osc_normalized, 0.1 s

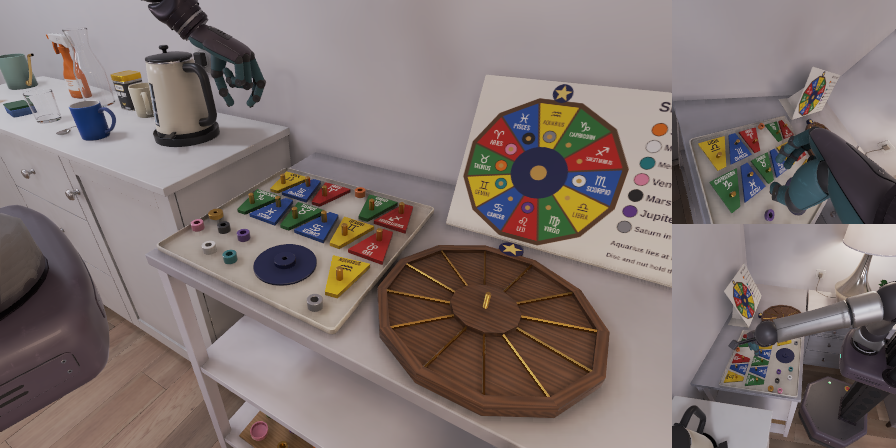R 525 273 251, 0 -1 -100, 73 -68 1, 26, tips 15 26 125, 24 67 126, 6 67 125, -10 40 67, -21 39 59. Base. Camera 133 -420 462, 56 62 -55, 73 -69 -3

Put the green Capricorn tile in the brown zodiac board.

[0.000, 0.000, 0.000, 0.000, 0.000, 0.000, 0.48, 0.000, 0.000, 0.000, 0.000, 0.000, 0.000, 0.000, 0.000, 0.000, 0.000, 0.000, 0.000, 0.000, 0.000, 0.000, 0.000, 0.000, 0.000]
